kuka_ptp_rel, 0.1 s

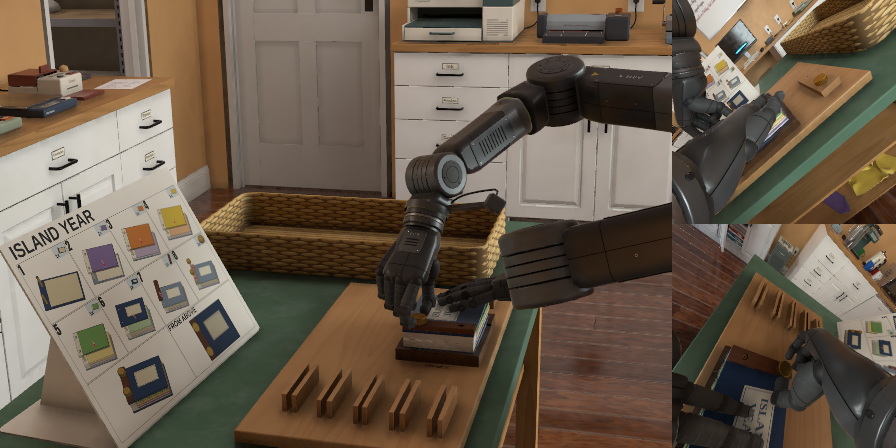R joints 94 39 -108 92 106 -38 -27, 502 -92 70, 0 -1 -100, 33 94 0, 18, tips 17 24 107, 17 70 108, 7 44 74, -10 40 66, -21 39 59. L joints 76 -7 -110 101 -165 85 -77, 377 -179 22, 27 -10 -96, -90 33 -29, 30, tips 55 -104 75, 26 -143 97, 4 -154 102, -18 -145 97, -40 -121 88. Torso joints 278. Base. Camera 390 1337 667, 15 -94 -29, -99 -15 -3

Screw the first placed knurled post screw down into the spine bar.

R: PTP_REL {A1 -2.80, A2 -2.09, A3 4.97, A4 -4.68, A5 2.56, A6 -8.14, A7 -11.22}
R: GRIP(15.7)
R: SET_thumb({thumb_x 0.8, thumb_y 3.7, thumb_z 0.2})
R: SET_index({index_x 0.3, index_y -3.0, index_z 0.1})
L: PTP_REL {A1 0.14, A2 0.03, A3 0.11, A4 0.17, A5 0.09, A6 0.13, A7 -0.05}
L: GRIP(26.4)
SET_torso({t1 -1.1})
